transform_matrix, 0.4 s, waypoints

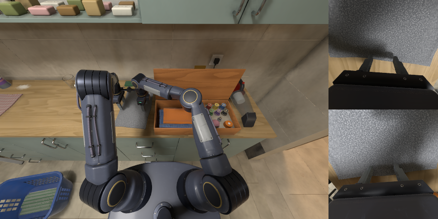R 548 142 32, 0 0 -100, 99 -15 0, 61. L 562 307 33, 0 0 -100, -100 7 0, 58. Base. Head 0 53. Camera 49 1 650, 60 0 -80, 0 -100 0
right matrix: 0.146 0.989 -0.003 0.548 0.989 -0.146 -0.001 0.142 -0.002 -0.003 -1.000 0.032; gripper: 0.061
left matrix: -0.075 -0.997 0.000 0.562 -0.997 0.075 -0.001 0.307 0.001 0.000 -1.000 0.033; gripper: 0.058
base: 0.000 0.000 0.000
head: 0.001 0.919

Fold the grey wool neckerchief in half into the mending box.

right matrix: 0.147 0.989 0.000 0.548 0.989 -0.147 0.001 0.142 0.001 0.000 -1.000 0.017
left matrix: -0.072 -0.997 0.002 0.562 -0.997 0.072 -0.002 0.306 0.001 -0.002 -1.000 0.017
